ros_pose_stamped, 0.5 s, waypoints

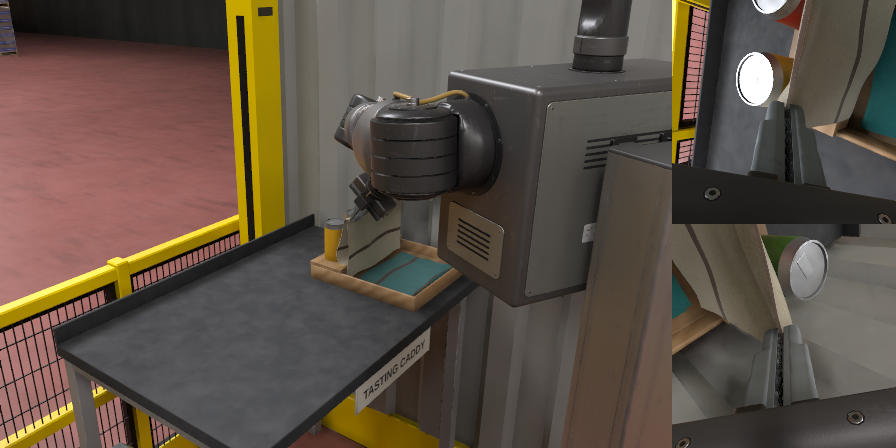R 852 -180 992, 67 14 -73, 65 36 66, 2. L 753 2 992, 67 12 -73, -66 -36 -67, 2. Base. Camera -568 651 1537, 85 -38 -36, -41 -91 0
right_pose: {position: {x: 0.8523, y: -0.1798, z: 0.9915}, orientation: {x: 0.504, y: 0.782, z: 0.257, w: 0.261}}
right_gripper: {position: 0.0023}
left_pose: {position: {x: 0.7530, y: 0.0018, z: 0.9920}, orientation: {x: -0.778, y: 0.508, z: -0.269, w: 0.252}}
left_gripper: {position: 0.0023}
base: {forward: 0.0000, left: 0.0000, turn_left: 0.000}

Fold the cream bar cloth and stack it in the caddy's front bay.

right_pose: {position: {x: 0.8002, y: -0.2094, z: 0.9286}, orientation: {x: 0.507, y: 0.804, z: 0.203, w: 0.235}}
right_gripper: {position: 0.0000}
left_pose: {position: {x: 0.7005, y: -0.0263, z: 0.9285}, orientation: {x: -0.800, y: 0.512, z: -0.241, w: 0.198}}
left_gripper: {position: 0.0018}
base: {forward: -0.0001, left: 0.0000, turn_left: 0.000}
